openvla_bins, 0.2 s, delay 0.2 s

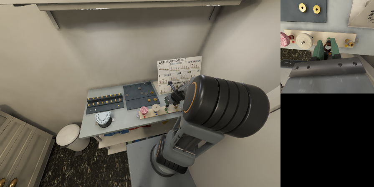R 205 55 678, -17 35 92, 90 -32 28, 23. Base. Camera 664, 0 -67 -75

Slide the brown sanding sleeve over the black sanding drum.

129 134 134 128 129 127 0 128 128 128
